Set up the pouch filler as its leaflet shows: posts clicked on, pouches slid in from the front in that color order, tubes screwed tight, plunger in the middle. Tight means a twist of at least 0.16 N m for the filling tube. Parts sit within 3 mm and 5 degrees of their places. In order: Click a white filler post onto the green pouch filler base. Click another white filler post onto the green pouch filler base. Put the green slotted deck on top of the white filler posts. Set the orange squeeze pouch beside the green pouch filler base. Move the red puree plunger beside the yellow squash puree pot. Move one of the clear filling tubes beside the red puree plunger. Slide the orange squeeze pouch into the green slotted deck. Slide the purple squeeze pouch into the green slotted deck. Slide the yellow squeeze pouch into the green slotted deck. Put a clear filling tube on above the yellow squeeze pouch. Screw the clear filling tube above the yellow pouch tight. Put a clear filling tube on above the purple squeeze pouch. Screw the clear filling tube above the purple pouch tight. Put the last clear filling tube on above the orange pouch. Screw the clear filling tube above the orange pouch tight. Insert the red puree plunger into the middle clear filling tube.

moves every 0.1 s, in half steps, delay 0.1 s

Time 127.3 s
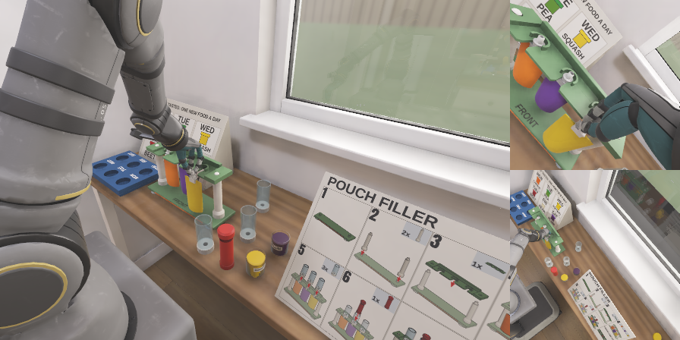C530 R458584402500600503549497587001t513531604i518542606m503546605e466489318

hold
R505496504
R505496504
R508498507
R509500508
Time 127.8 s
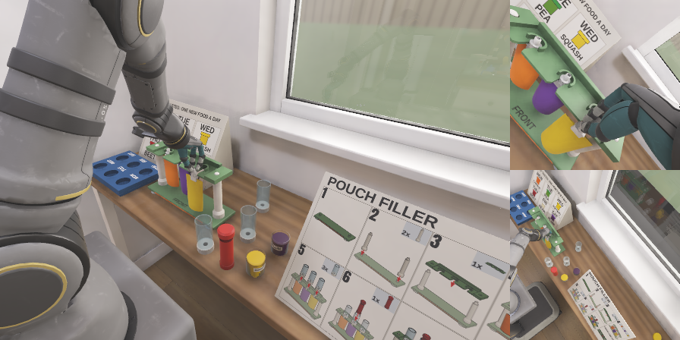C530 R459583403500600503549497587001t513531604i518542606m503546605e466489318

R511500514
R512500516
R516500518502500499500
R517500520505500496500
R516498518
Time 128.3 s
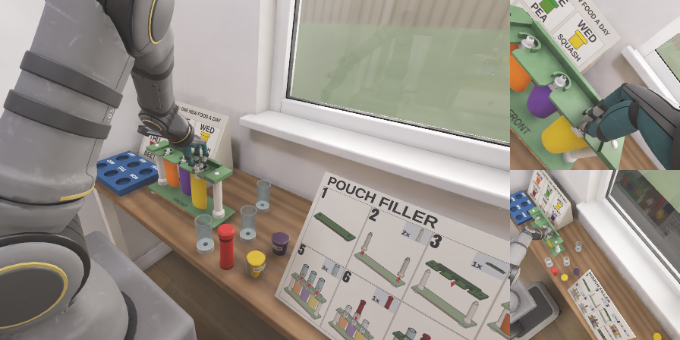C530 R462584406501600504549496587001t514531604i518542606m503546605e468490320

R515498516505500496500
R514498515505500496500
R514498515
R510500510t500507498
hold
